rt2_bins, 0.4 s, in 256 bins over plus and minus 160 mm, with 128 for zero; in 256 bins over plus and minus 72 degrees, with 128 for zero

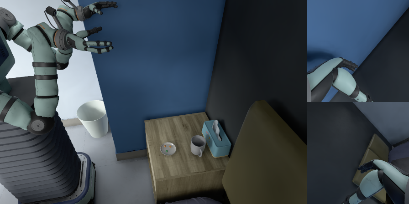R 529 -191 1291, 96 29 2, 29 -94 -19, 81, tips 13 -10 103, 18 89 104, 3 90 105. L 543 118 1291, 77 -64 3, -64 -76 -10, 81, tips 13 10 103, 18 -89 104, 3 -89 105. Base. Camera 585 -834 1546, 11 75 -65, 98 -17 -3

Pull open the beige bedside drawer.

0 130 128 127 128 128 128 0 128 128 128 128 128 128 128 128 128 130 128 127 128 128 128 0 128 128 128 128 128 128 128 128 128 98 133 128
